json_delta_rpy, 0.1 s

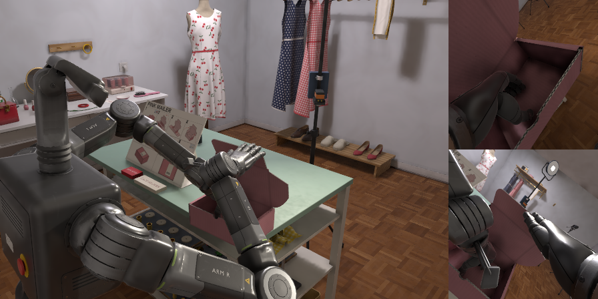R 520 -57 1018, 48 21 -85, 78 34 52, 34, tips 56 104 74, 27 149 90, 5 157 98, -18 148 93, -40 123 85. L 537 13 819, -5 2 -100, -95 30 5, 50, tips 15 -16 124, 21 -83 126, 4 -79 126, -12 -78 122, -27 -80 109. Base. Camera -204 -765 1516, 63 68 -37, 73 -68 0

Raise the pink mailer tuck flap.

{"right": {"position": {"x": -2.6, "y": -0.1, "z": -10.8}, "grip": 0.27, "index": {"index_x": 0.1, "index_y": -1.1, "index_z": 1.1}, "middle": {"middle_x": 0.1, "middle_y": -1.9, "middle_z": 1.8}}, "left": {"grip": 0.50, "index": {"index_x": -0.2, "index_y": 2.7, "index_z": -0.5}}}
